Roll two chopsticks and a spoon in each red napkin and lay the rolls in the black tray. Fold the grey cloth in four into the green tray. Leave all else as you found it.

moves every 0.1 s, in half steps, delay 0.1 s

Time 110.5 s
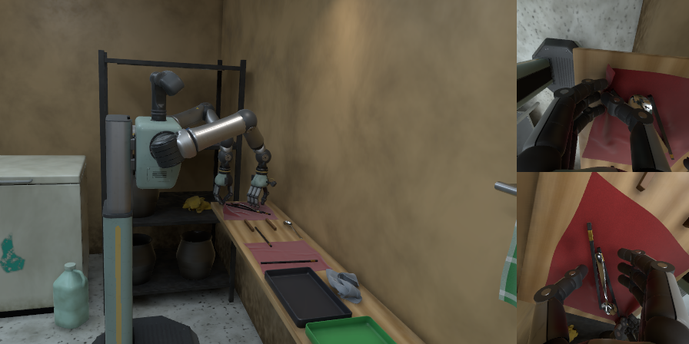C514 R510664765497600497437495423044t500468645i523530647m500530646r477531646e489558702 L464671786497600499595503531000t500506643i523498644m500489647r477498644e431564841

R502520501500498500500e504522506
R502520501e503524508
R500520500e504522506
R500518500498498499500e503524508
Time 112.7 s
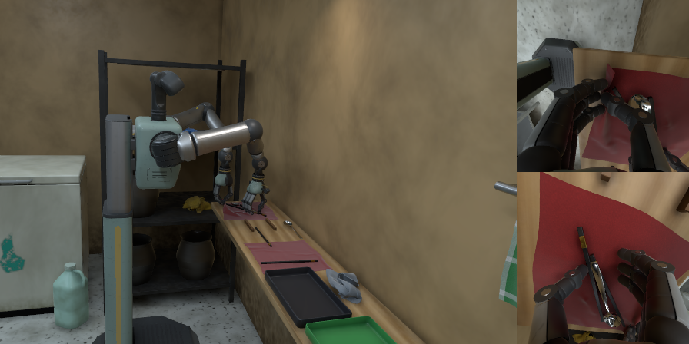C514 R505671760495600497421494439045t500468645i523530647m500530646r477531646e496567695 L464671786497600499595503531000t500506643i523498644m500489647r477498644e431564841

R482502487500518500500
R482500487500518500500
R482502487498518499500
R479502488498516499500
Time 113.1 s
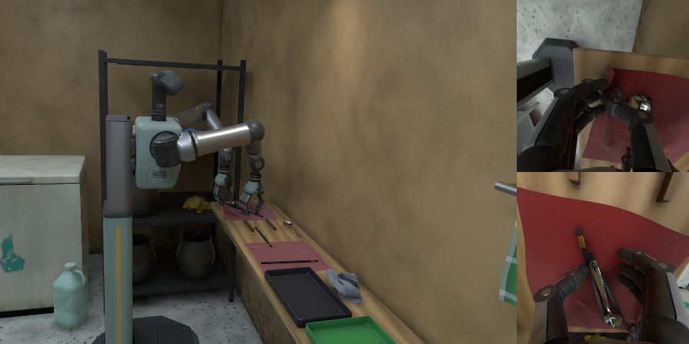C514 R501671757495600497413494450045t500468645i523530647m500530646r477531646e498567692 L464671786497600499595503531000t500506643i523498644m500489647r477498644e431564841

R478502490500516500500
R478502490500516500500
R474502490500516500500
R474500490498516499500
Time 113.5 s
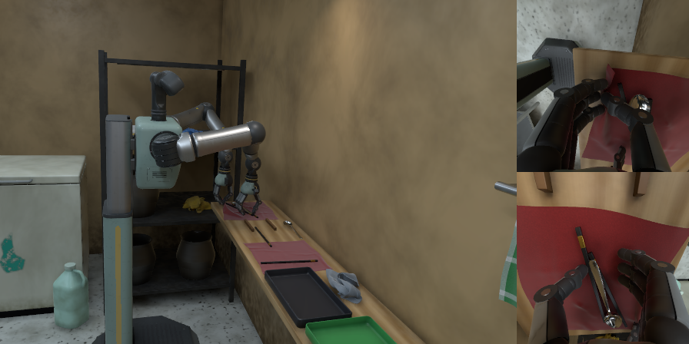C514 R497671755495600497408494462045t500468645i523530647m500530646r477531646e499568689 L464671786497600499595503531000t500506643i523498644m500489647r477498644e431564841

R480502491498514499500
R486502493500510500500
R495498497
R503494499
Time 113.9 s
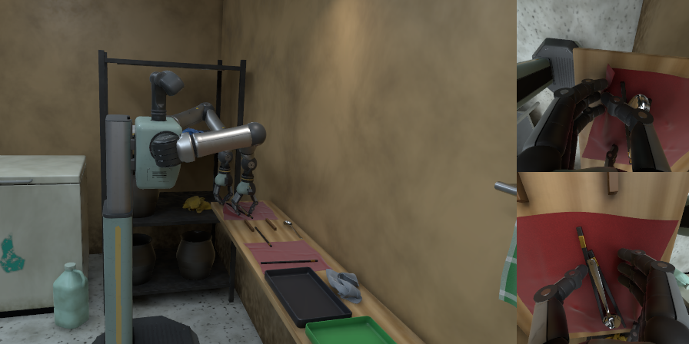C514 R492671753495600497404495472045t500468645i523530647m500530646r477531646e500569688 L464671786497600499595503531000t500506643i523498644m500489647r477498644e431564841

R504490500
R501484498501500498500
R494476493502498496500
R490468489504496495500
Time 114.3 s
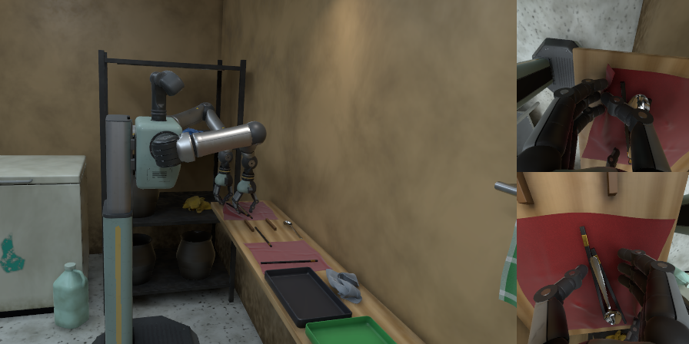C514 R493668753496600497404495472045t500468645i523530647m500530646r477531646e499566687 L464671786497600499595503531000t500506643i523498644m500489647r477498644e431564841

R490466489504496495500
R492470489504496495500
R494484493502498496500
R497496496
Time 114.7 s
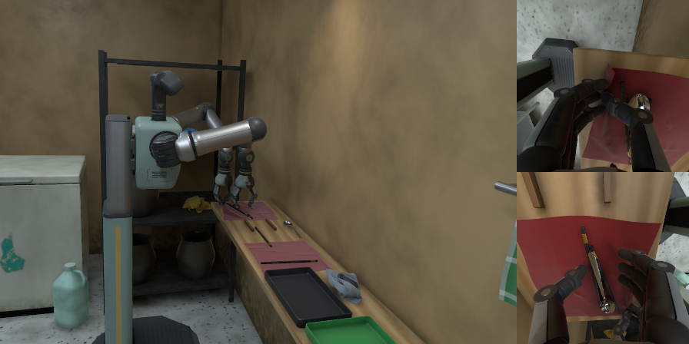C514 R491661751500600500405500469045t500468645i523530647m500530646r477531646e500562683 L464671786497600499595503531000t500506643i523498644m500489647r477498644e431564841

hold
hold
hold
hold
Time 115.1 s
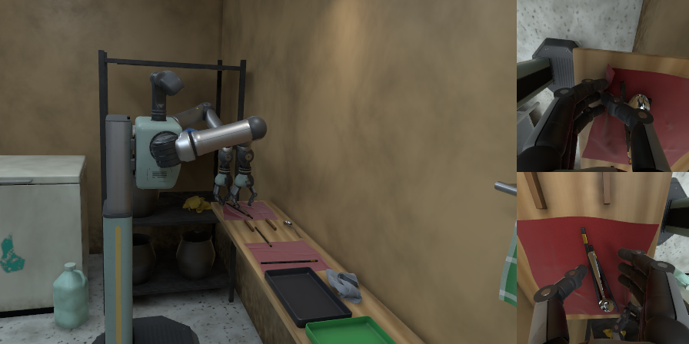C514 R491661751500600500405500469045t500468645i523530647m500530646r477531646e500562683 L464671786497600499595503531000t500506643i523498644m500489647r477498644e431564841

hold
hold
hold
hold
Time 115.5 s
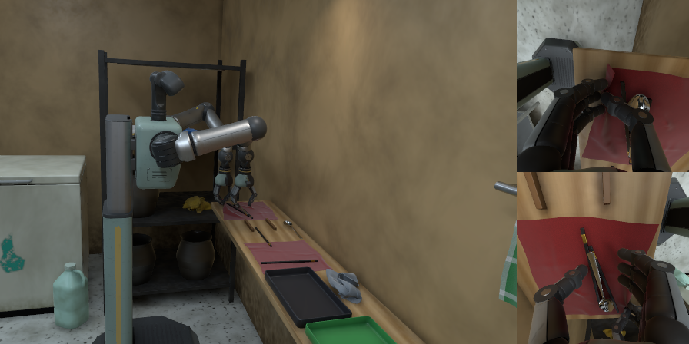C514 R491661751500600500405500469045t500468645i523530647m500530646r477531646e500562683 L464671786497600499595503531000t500506643i523498644m500489647r477498644e431564841

hold
hold
hold
hold
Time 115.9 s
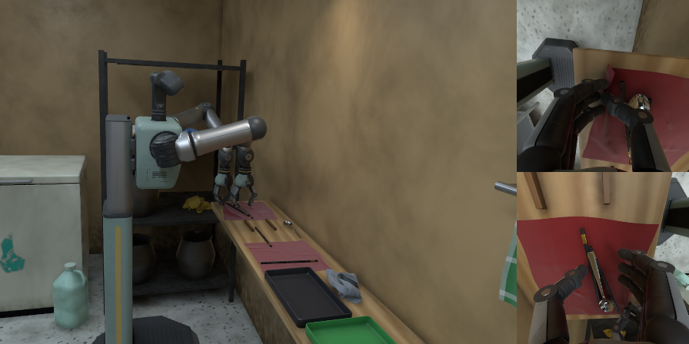C514 R491661751500600500405500469045t500468645i523530647m500530646r477531646e500562683 L464671786497600499595503531000t500506643i523498644m500489647r477498644e431564841

hold
hold
hold
hold
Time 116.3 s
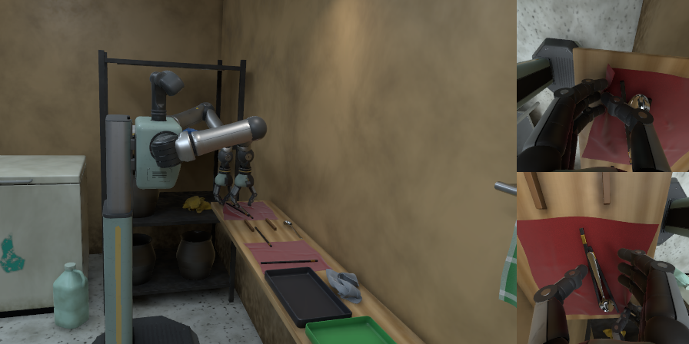C514 R491661751500600500405500469045t500468645i523530647m500530646r477531646e500562683 L464671786497600499595503531000t500506643i523498644m500489647r477498644e431564841

hold
hold
R486504493t500502500i500498500m500498500r500499500
R472506489500502500500i500499500m500499500e499494497
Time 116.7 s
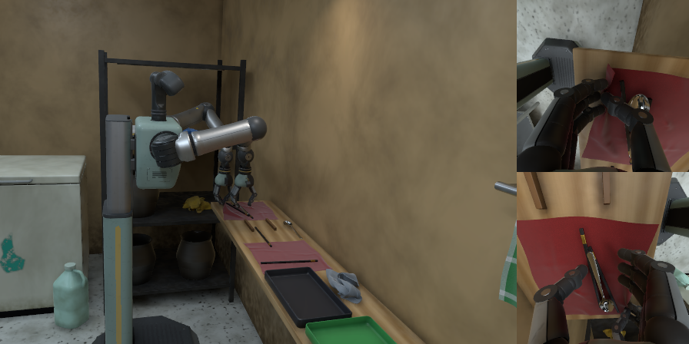C514 R491661751500600500405500469045t500468645i523530647m500530646r477531646e500562683 L464671786497600499595503531000t500506643i523498644m500489647r477498644e431564841

R464508487500504500500t500507499i500497500m500497500r500497500
R458508487500504500500t500503500
R454510485500504500500t500504500i500495500m500495500r500495500
R459510485500504500500t500501500i500499500m500499500r500499500
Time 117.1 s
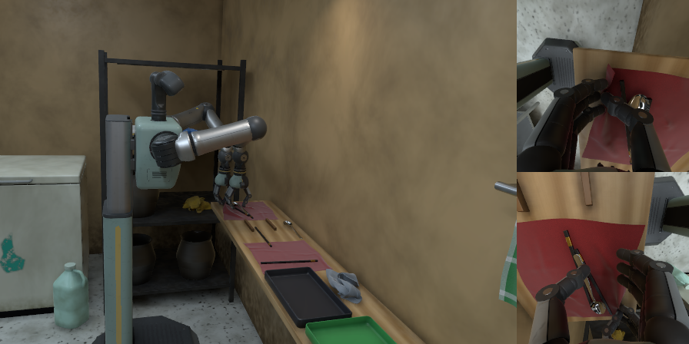C514 R483662749500600500404500472038t500472645i523527647m500528646r477528646e500562683 L464671786497600499595503531000t500506643i523498644m500489647r477498644e431564841

R465512486500504500500t500506499i500497500m500497500r500497500
R470512488t500502500
R477514492500502500500t500503500i500496500m500496500r500495500
R485518495t500502500i500498500m500499500r500499500
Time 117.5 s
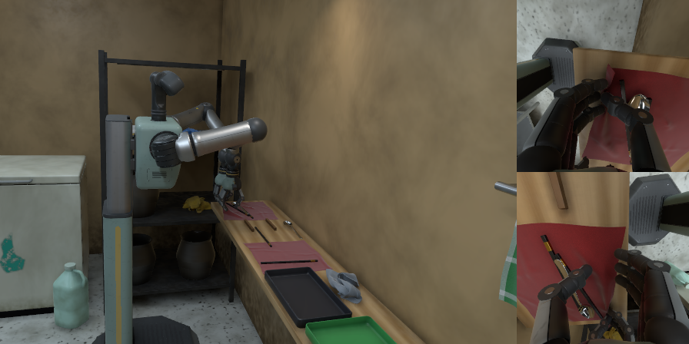C514 R476664746500600500403500474032t500475644i523525647m500525646r477525646e500564683 L464671786497600499595503531000t500506643i523498644m500489647r477498644e431564841

R489520495500502500500t500506498i500496499m500497499r500497499
R491520496t500501500i500498500m500498500r500498500
R493520497502502501500i500499500m500499500r500499500
R493516497t500503500i500498500m500498500r500498500
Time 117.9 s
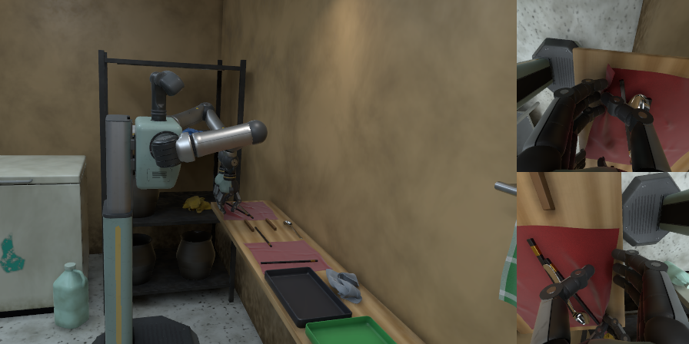C514 R474669746500600500403500475025t500478644i523521646m500522646r477522646e501567684 L464671786497600499595503531000t500506643i523498644m500489647r477498644e431564841

R497510496t500500501i500499500m500498500r500498500
Rt500502500i500498500m500499500r500499500
Rt500499501i500500501
R498500499
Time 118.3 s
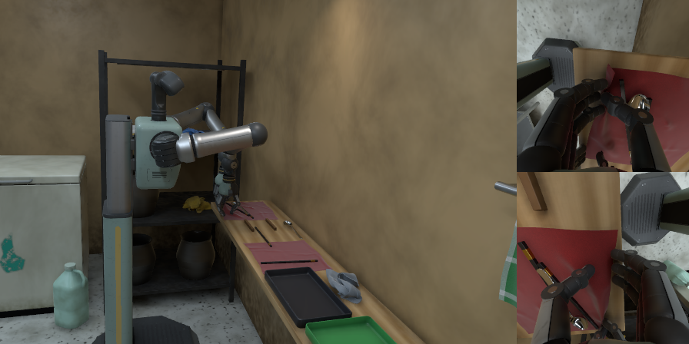C514 R473670745500600500403500476023t500479644i523520646m500520646r477520646e501568684 L464671786497600499595503531000t500506643i523498644m500489647r477498644e431564841

hold
hold
Ri500500499
hold
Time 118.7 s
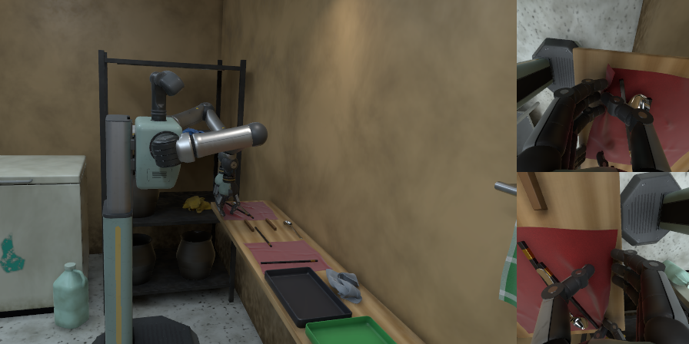C514 R473670745500600500403500476024t500478645i523520647m500520646r477520646e501568684 L464671786497600499595503531000t500506643i523498644m500489647r477498644e431564841

hold
hold
hold
hold
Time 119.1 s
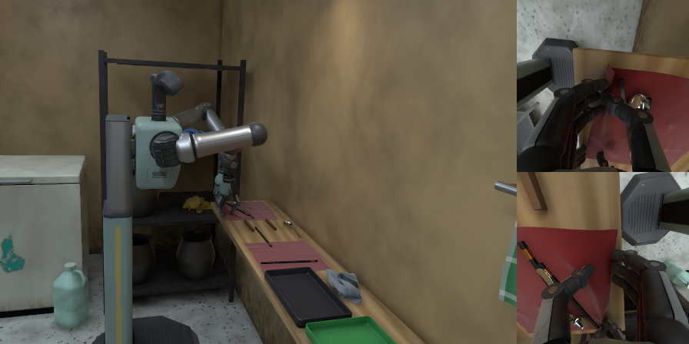C514 R473670745500600500403500476024t500478645i523520646m500520646r477520646e501568684 L464671786497600499595503531000t500506643i523498644m500489647r477498644e431564841

hold
hold
hold
hold
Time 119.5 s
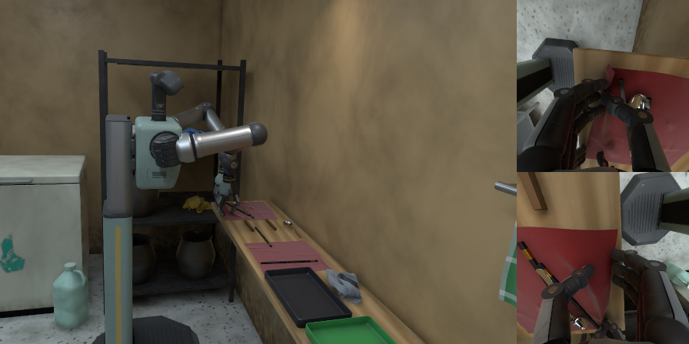C514 R473670745500600500403500476024t500478645i523520646m500520646r477520646e501568684 L464671786497600499595503531000t500506643i523498644m500489647r477498644e431564841

hold
hold
hold
hold
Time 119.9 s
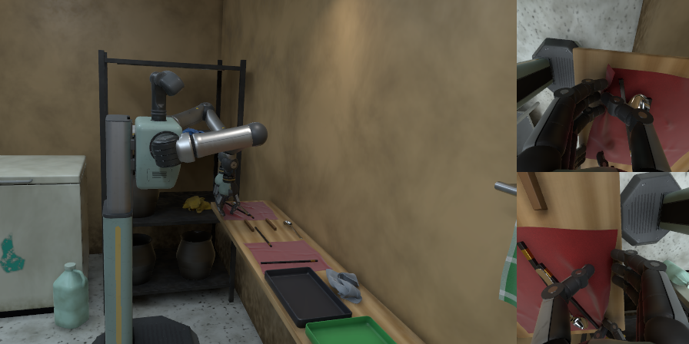C514 R473670745500600500403500476024t500478645i523520646m500520646r477520646e501568684 L464671786497600499595503531000t500506643i523498644m500489647r477498644e431564841

hold
hold
hold
hold
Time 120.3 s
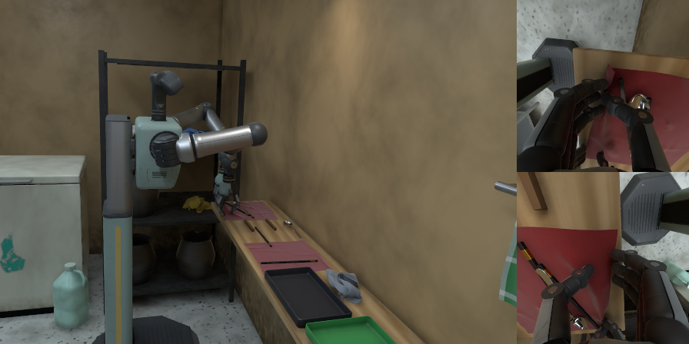C514 R473670745500600500403500476024t500478645i523520646m500520646r477520646e501568684 L464671786497600499595503531000t500506643i523498644m500489647r477498644e431564841

hold
hold
hold
hold
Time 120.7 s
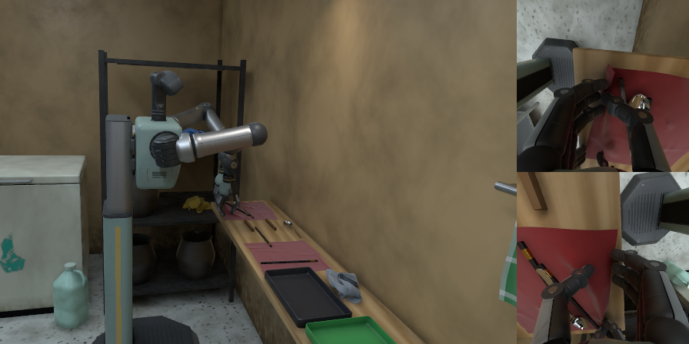C514 R473670745500600500403500476024t500478645i523520646m500520646r477520646e501568684 L464671786497600499595503531000t500506643i523498644m500489647r477498644e431564841

hold
hold
hold
hold
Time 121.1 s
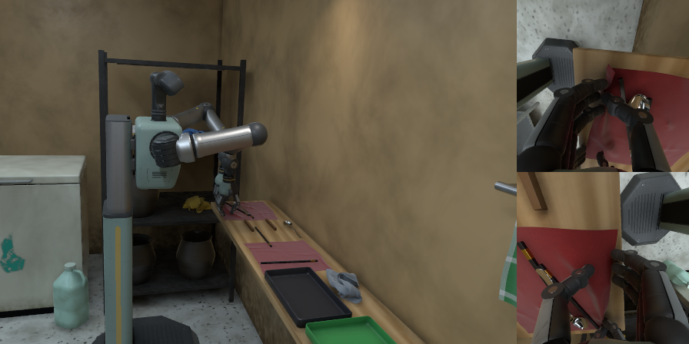C514 R473670745500600500403500476024t500478645i523520646m500520646r477520646e501568684 L464671786497600499595503531000t500506643i523498644m500489647r477498644e431564841

hold
hold
R496506498500504500500
R496510498500508500500
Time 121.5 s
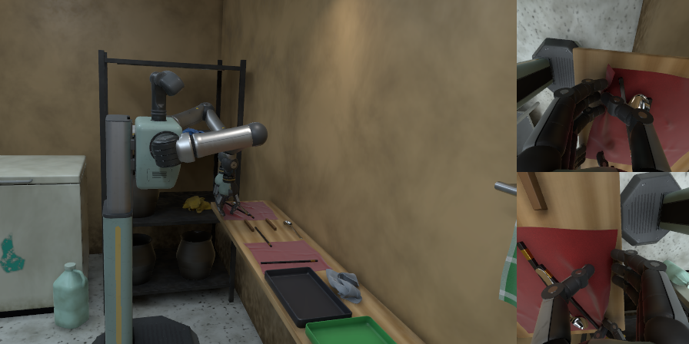C514 R473670745500600500403500476024t500478645i523520646m500520646r477520646e501568684 L464671786497600499595503531000t500506643i523498644m500489647r477498644e431564841

R497512496500510500500
R495512496500508500500
hold
R496506498500502500500
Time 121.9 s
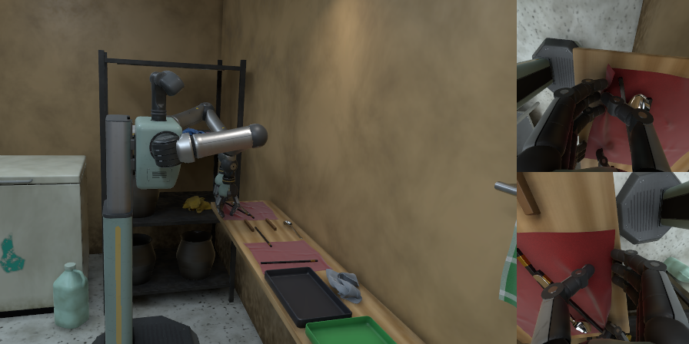C514 R473672745500600500402500482024t500478645i523520646m500520646r477520646e501570684 L464671786497600499595503531000t500506643i523498644m500489647r477498644e431564841

hold
hold
hold
hold
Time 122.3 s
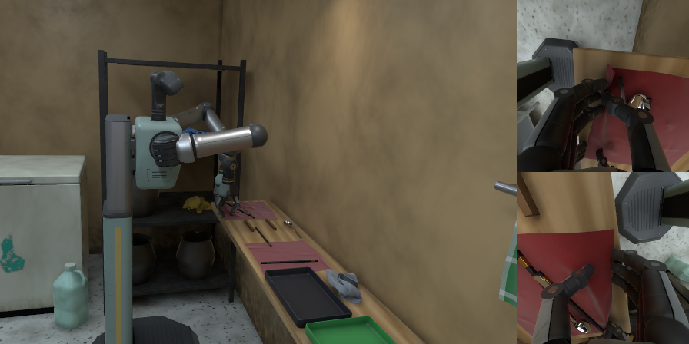C514 R473672745500600500401500483024t500479645i523520646m500520646r477520646e501570684 L464671786497600499595503531000t500506643i523498644m500489647r477498644e431564841

hold
R499506497
R501506498t500504500i500497500m500497500r500497500
R503506499i500496500m500496500r500496500
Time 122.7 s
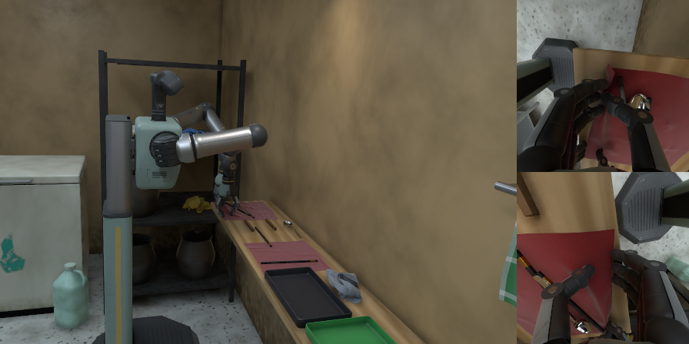C514 R473672745500600500401501483024t500479645i523520646m500520646r477520646e501570684 L464671786497600499595503531000t500506643i523498644m500489647r477498644e431564841

R505506498t500504500
R505506498t500504500i500496500m500496500r500496500
R504506500t500504500i500496500m500496500r500496500
R504506500t500503501i500496501
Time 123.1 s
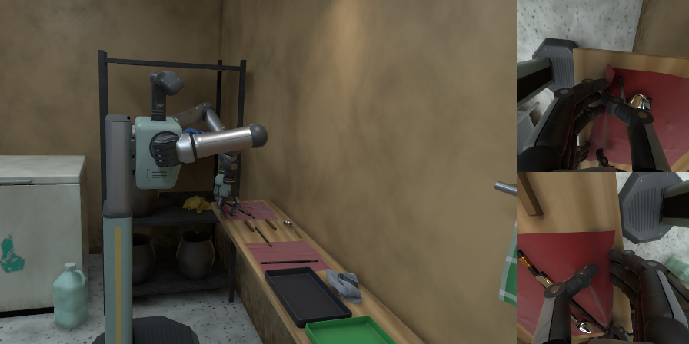C514 R474672746500600500401500483015t500483644i523516646m500516646r477516646e501570684 L464671786497600499595503531000t500506643i523498644m500489647r477498644e431564841

R503506499t500503501i500496501m500496501r500496501
R503506499t500503500i500496500m500496500r500496500
R503506499t500504500i500494500m500495500r500495500
Rt500504500i500494500m500495500r500495500
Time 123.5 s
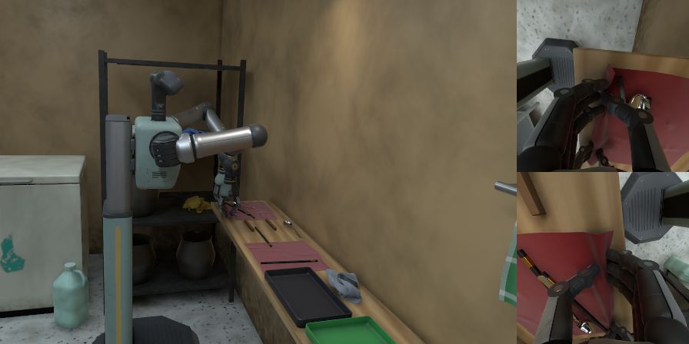C514 R475672746500600500401500483007t500487645i523513647m500512647r477512647e501570684 L463671786497600499595503531000t500506643i523498644m500489647r477498644e431564841

Rt500504501i500495500m500495500r500495500
R499506497t500504501i500495500m500495500r500495500
Rt500504500i500494500m500495500r500495500
Rt500499500i500494500m500493499r500495500
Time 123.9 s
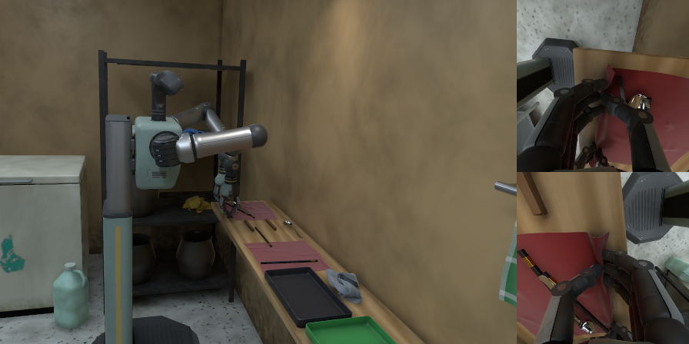C514 R475672746500600500401500483000t500491645i523507647m500508647r477506647e501570684 L464671786497600499595503531000t500506643i523498644m500489647r477498644e431564841

Rt500502499i500499500m500497499r500499500
R499504497500498500500t500508497i500498499m500494498r500498499 L499500497
R501498498500496500500t500513495i500496498m500492497r500496498 L499498497
R501492498500494500500t500515493i500494497m500490496r500494497 L500496500
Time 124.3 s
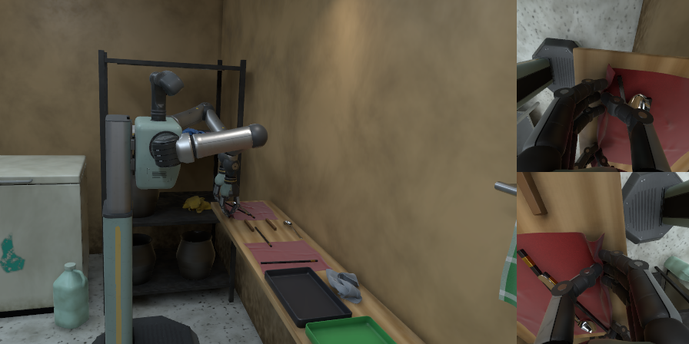C514 R475672746500600500402500482000t500490645i523503647m500508648r477503647e501570684 L463671786497600499595503531000t500506643i523498644m500489647r477498644e431564841

R501484498500492500500 L500494500
R501482498500492500500t500514493 L501492498
R501486498500494500500 L501494498t500492496
R501494498
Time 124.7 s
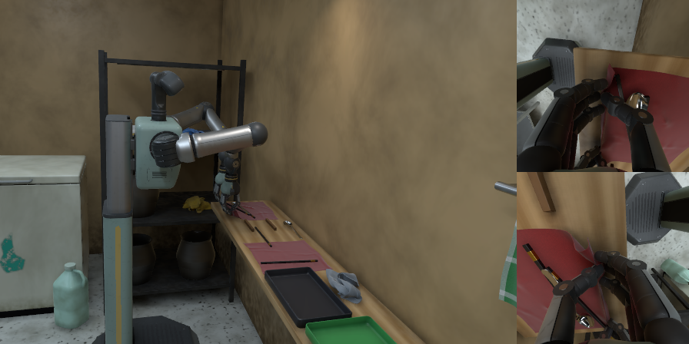C514 R476669746500600500403500477000t500493645i523497644m500509648r477499645e501567683 L464670786497600499595503531000t500506643i523498644m500489647r477498644e431563841

L498500499
hold
hold
hold
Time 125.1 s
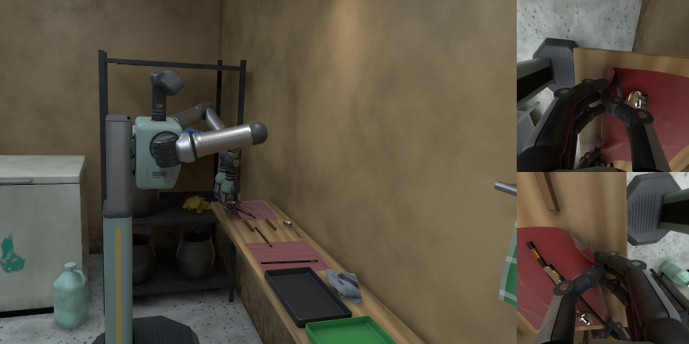C514 R476668746500600500403500476000t500493645i523497644m500510648r477499645e501567683 L464669786497600499595503531000t500505643i523498644m500489647r477498644e431563841

hold
hold
R501494498499500502500 L503494499
R504486500498500504500 L506486501499500502500
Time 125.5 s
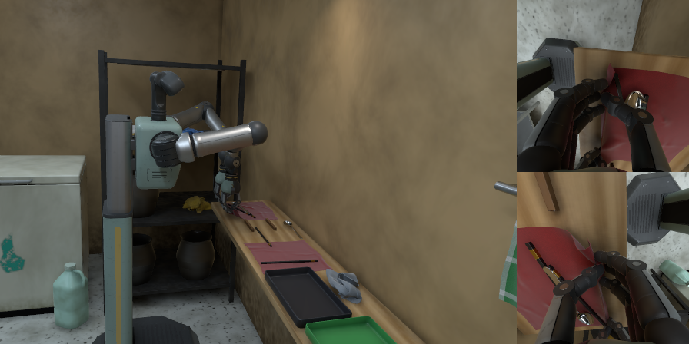C514 R476668746500600500403500476000t500493645i523497644m500510648r477499645e501567683 L464669786497600499595503531000t500505643i523498644m500489647r477498644e431563841

R508482502497500505500 L510482502
R508482502499500506500 L511480501500500504500
R510482502499500506500e499486493 L513480502
R513482502497500505500e497484496 L514482502498500504500
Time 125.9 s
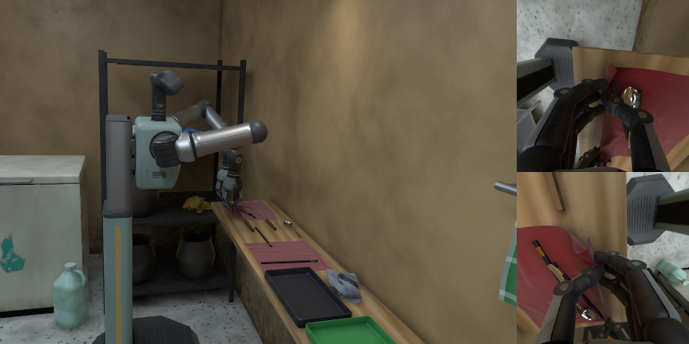C514 R478663747495600499403495476000t500493645i523497644m500510648r477499644e501564681 L467665787494600499595506531000t500505643i523498644m500489647r477498644e430560840

R514484502497500505500e497486496 L516484503498500504500
R514488502t500512494 L517488506r500501500
R521490503498500504500 L522490506500500504500
R522490504500500504500 L523490507
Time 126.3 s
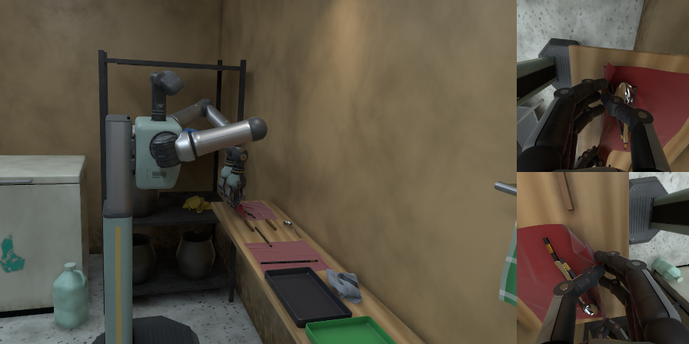C514 R481660747492600497403492476000t500494644i523497644m500510649r477499644e500562681 L470661788493600498595508530000t500505643i523498644m500489647r477498644e431559840

R524492505500500504500 L525492508498500504500e510488487
R524492505498500504500 L525492508498500504500
R524494505498500504500 L525494508500500504500
R524498505498500504500 L523498508500500504500
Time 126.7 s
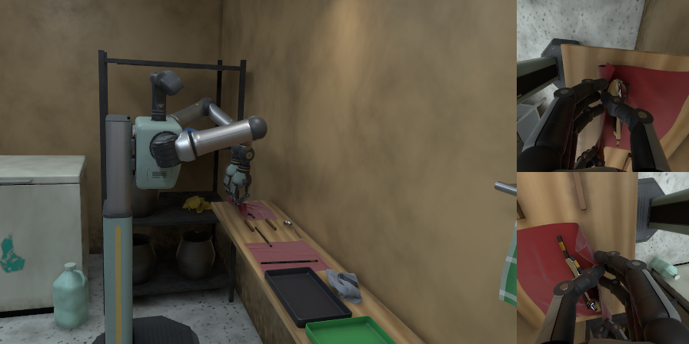C514 R486658749488599496404488476000t500494644i523497644m500510649r477499644e500562681 L476659789489599496595512530000t500505643i523498644m500489647r477497644e433557837

R524502505498500504500 L523500508497500505500
R522506504497500505500 L523504507497500505500
R522508504497500505500e494494513 L522508506500500504500
R525510503497500505500e490486515 L519510507500500504500
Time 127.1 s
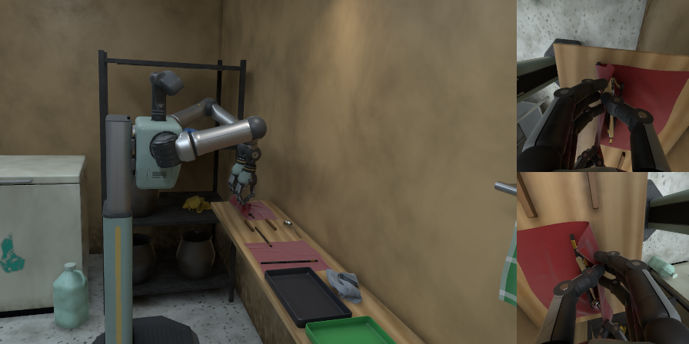C514 R492658751484599495404483476000t500494644i523497644m500510649r477499645e499562684 L482659791484599495594516530000t500505643i523498644m500489647r477497644e438558834

R525512503499500506500e492494516 L521510508497498505500
R522514504 L519512507497498505500
R521514503498500504500 L517514506500500504500
R518516500498500504500 L515514505500500504500
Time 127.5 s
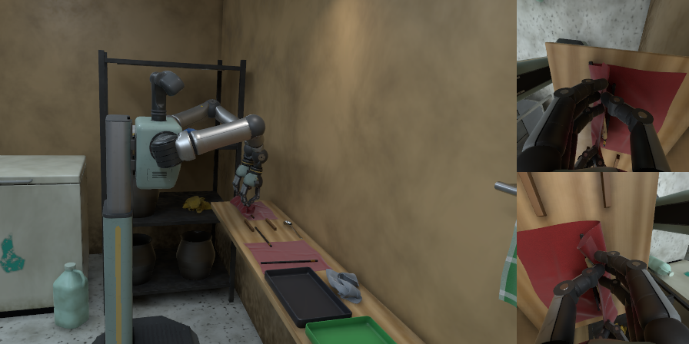C514 R497660752481598494405480476000t500494644i523497644m500510649r477499645e498561687 L486661793481598493593520531000t500505643i523498644m500489647r477497644e441559831

R516518499498502504500 L514514504500500504500
R513518500498502504500 L512514503
R512520499498500504500 L509516504499500502500
R512520499 L509518504498500504500
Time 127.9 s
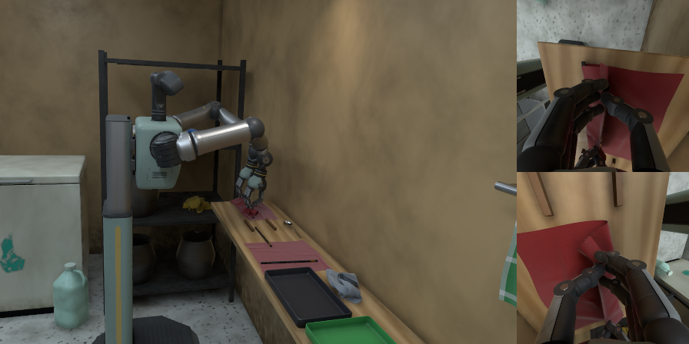C514 R501664753477597493406476477000t500494644i523497644m500510649r477499645e497564691 L489664794477597493592524530000t500505643i523498644m500489647r477497645e445561828

R510518498499500502500 L507516503
R506516496 L505514503
R504510495
hold
